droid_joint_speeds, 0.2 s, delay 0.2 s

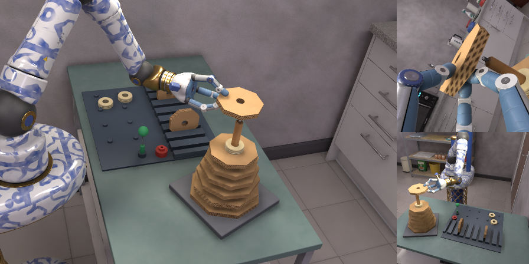R joints -40 40 -22 119 -105 71 -18, 602 -32 346, 70 -72 2, 1 -2 -100, 9, tips 0 -18 146, 5 7 143, -7 7 143. Torso joints 579. Base. Camera 43 -947 1091, 37 68 -63, 91 -39 11

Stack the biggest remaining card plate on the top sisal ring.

[0.07, 0.16, 0.01, 0.01, -0.08, -0.01, 0.19, 1.00, 0.000, 0.000, 0.000, 0.000, 0.000, 0.000, 0.000, 0.000, 0.000, 0.000, 0.000, 0.000, 0.00]
